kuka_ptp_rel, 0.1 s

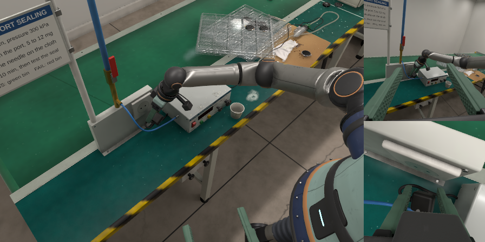R joints 39 50 -35 78 48 -73 41, 552 -441 86, 37 -11 -92, -46 -88 -8, 45. L joints 35 58 -20 130 -64 41 -15, 378 71 436, 25 -97 -7, -93 -25 26, 80. Torso joints 358. Camera 428 232 901, 2 -62 -78, -100 -4 1

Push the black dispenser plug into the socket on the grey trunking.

R: GRIP(35.3)
